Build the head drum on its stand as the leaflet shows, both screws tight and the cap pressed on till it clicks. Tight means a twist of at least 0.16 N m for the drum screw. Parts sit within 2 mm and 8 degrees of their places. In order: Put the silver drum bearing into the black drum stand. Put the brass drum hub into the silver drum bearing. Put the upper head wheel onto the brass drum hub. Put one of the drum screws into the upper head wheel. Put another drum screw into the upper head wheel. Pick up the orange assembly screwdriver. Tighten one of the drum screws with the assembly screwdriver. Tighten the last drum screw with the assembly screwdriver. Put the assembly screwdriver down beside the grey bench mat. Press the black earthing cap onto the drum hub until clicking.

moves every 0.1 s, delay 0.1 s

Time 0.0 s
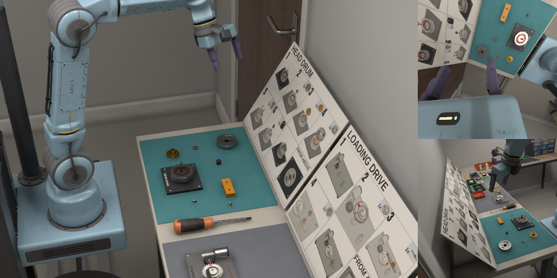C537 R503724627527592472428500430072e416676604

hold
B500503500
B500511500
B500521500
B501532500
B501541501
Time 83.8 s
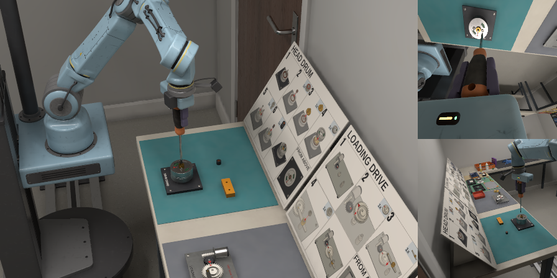C537 R479747598500600500571500430031e443694671

R503499510499441500500
R501499510499442500500
R499500508500441500500
R496500507500442500500
R495499506500443500500
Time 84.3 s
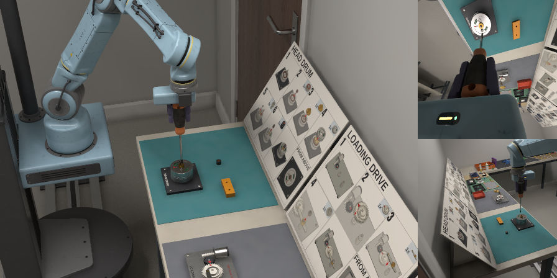C537 R479747602500600500595500532031e430686667

R494499507499444500500e484493496
R493500505499446500500e485494497
R493500504499446500500e486494495
R492500499500447500500
R493500499500450500500
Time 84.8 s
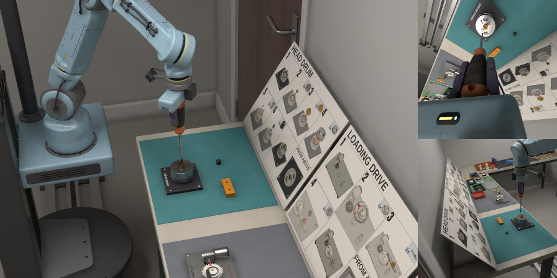C537 R476747604500600500522500598031e422683664

R495499499500466500500
hold
R500500500500498500500
hold
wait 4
R496504499499478500500
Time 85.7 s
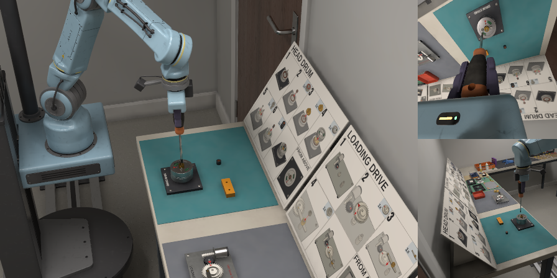C537 R474746604500600500492500600031e420682663

R493508497499456500500
R493508495500449500500
R495509494500449500500
R495508495500459499500
R497507497500478499500
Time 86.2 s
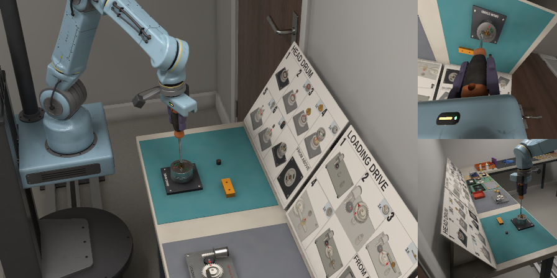C537 R471751602500600500424500565031e417682660

R501505500500503500500
R504503504500528501500
R505503506500544501500
R506503506500551500500
R507503505500552500500
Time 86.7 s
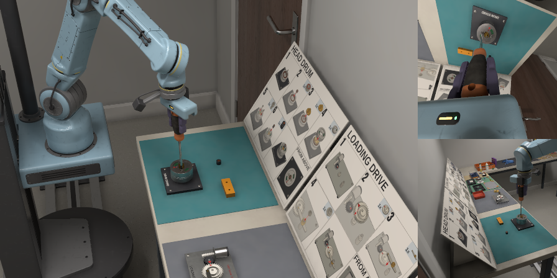C537 R472752603500600500450500587031e419682662

R508503503500553500500e513504509
R509503500501554500500e515505509
R509503499501555500500e516506508
R510503498500557500500
R509503498499557500500
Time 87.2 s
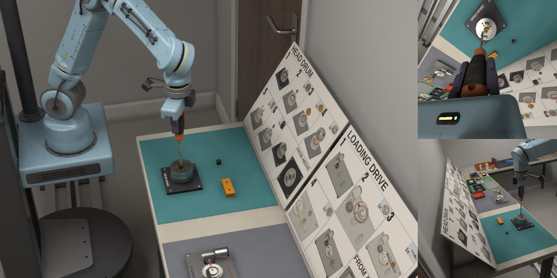C537 R476752604500600501545500589031e426685666

R508503495500559500500
R506503493500560499500
R505503492500560500500
R503503491500561500500e525514510
R501503491500561500500
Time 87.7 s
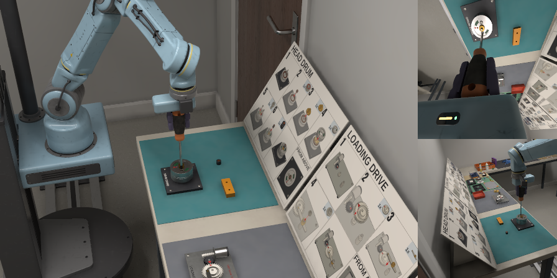C537 R479752602500600500599500512031e434689668

R499503492499560500500
R498504492499561501500
R497504492500560501500
R494504494500560500500e527522510
R492504496499560500500e528524512
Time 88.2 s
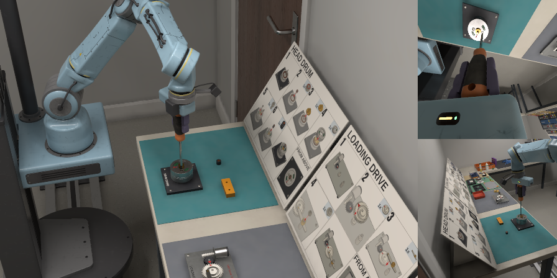C537 R478752597500600501545501411031e450699673

R493504498499560501500e528526512
R492504499500561501500e528529510
R492504502499561501500
R494502503499549501500
R498498503499526501500
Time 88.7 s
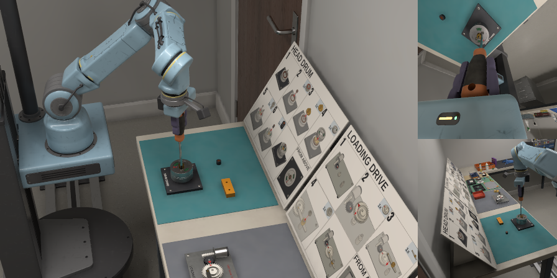C537 R473752597500600500441501420031e462712677

R501494499500496500500
R505490498500467500500
R507489498500448500500
R509490500500442500500
R508492501500441499500
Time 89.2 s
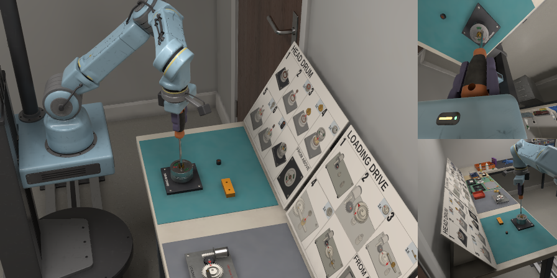C537 R475749596500600500469500405031e456705675

R507495503500441499500e475479493
R507498506500441500500
R507500506500441500500
R505499507500442500500
R502499509499442500500
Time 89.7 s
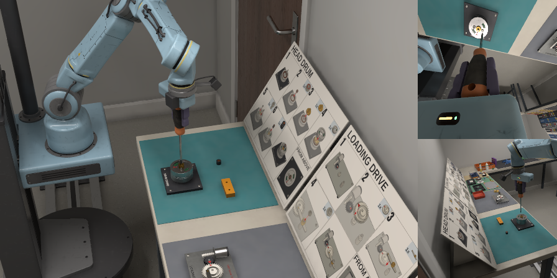C537 R479747598500600500579500438031e440692670

R501500510499441500500
R498499508500441500500
R497500507500442500500
R496499507500443500500
R495499506500444500500e484492497
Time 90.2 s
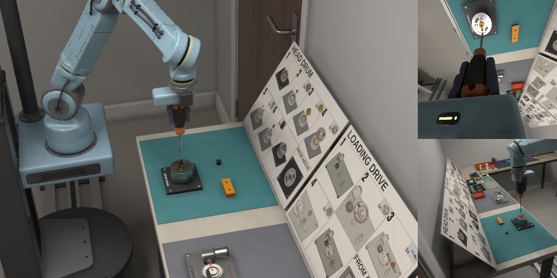C537 R479747603500600500591500542031e428686666

R493500504500445500500e485493497
R492500504499446500500
R492500502499447500500
R493499499500450500500
R496500499500466500500
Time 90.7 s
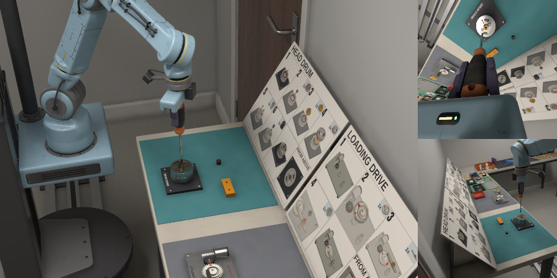C537 R475747605500600500512500599031e420682664

R498500500
hold
R500499500500500500500
hold
R500500500
hold
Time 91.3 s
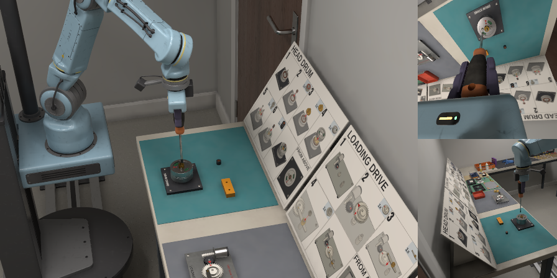C537 R474747604500600500491500600031e420682663

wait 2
R496504498500478500500
R492508496500457500500
R490509494500449499500
R493509494500449499500
R497508496499458500500
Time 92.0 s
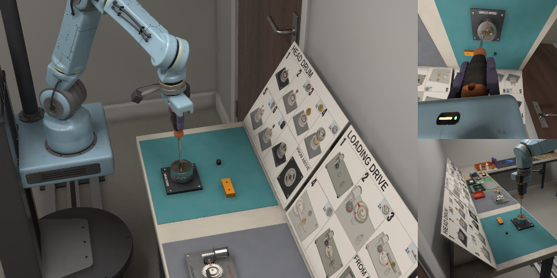C537 R471750603500600500436500577031e416681660

R499507498499479500500
R500505500500503500500
R502504502501528500500
R505504506500544501500
R506503506500551501500
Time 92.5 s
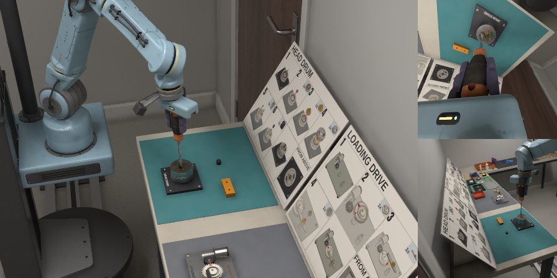C537 R471752603501600500435500576031e417682661

R508503505500553501500
R508503502501552500500e514505508
R508503502500552500500
R509503501500553500500
R509503499500555500500
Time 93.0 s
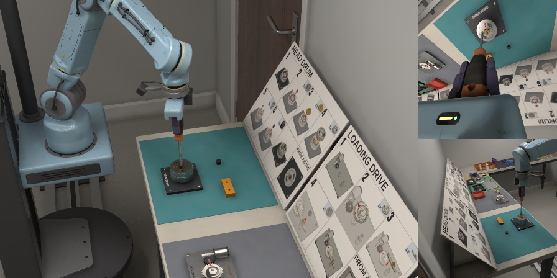C537 R475752605500600500524500597031e423684665

R509503496501556500500
R509503496500558500500
R508503494500560500500
R505503493500561499500e523511510
R503503492500561499500
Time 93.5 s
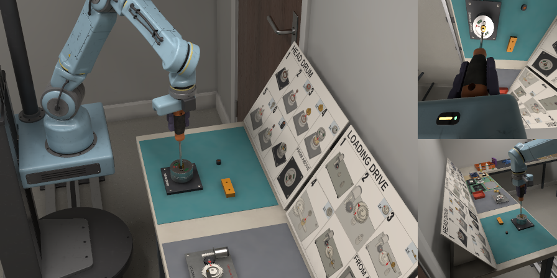C537 R479752602499600500596501526031e434688668

R502504491500560500500
R500504491500560500500
R499504492500560500500
R496504492500560500500e527520511
R495504493500560500500e528522511
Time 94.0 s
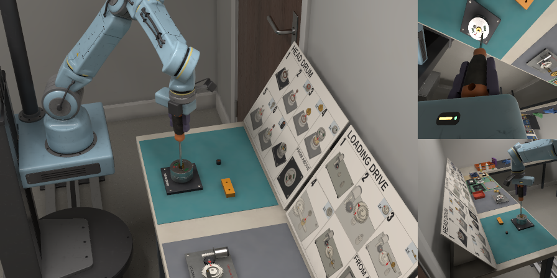C537 R479752598500600500567501426031e446696672

R494504496499561500500
R494504498499560501500
R492504498500560500500
R492504500500561500500
R493503503499553500500
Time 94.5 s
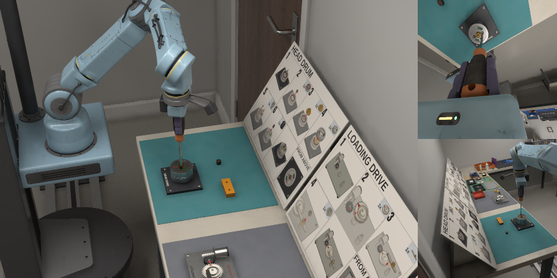C537 R474752596501600501463501407031e459708675

R498499502499531501500
R502495501499504501500e503504501
R504491499499473500500e488486497
R506489498500451499500e476473494
R508489500500442500500
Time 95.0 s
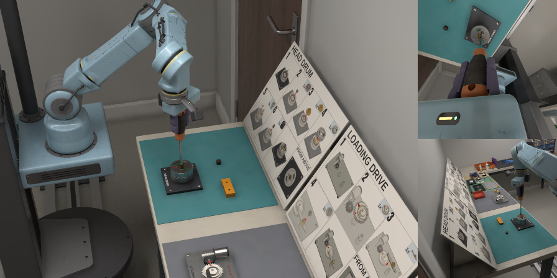C537 R474750596500600500454500411031e457706675

R510491502500441500500
R509495504500442500500
R506498504500441499500
R506499506500441500500
R504499507500441500500
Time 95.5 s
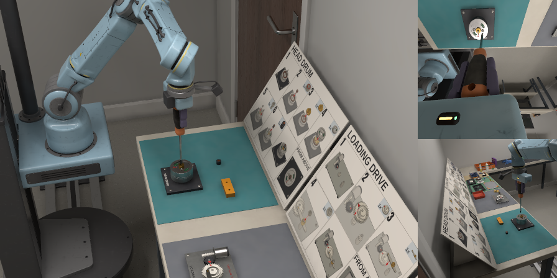C537 R478747598500600500560500420031e442693671

R503500508500442500500e480487494
R501500508500442500500e480489495
R499500509499442500500e480489495
R496499509499441500500
R495499507500442500500
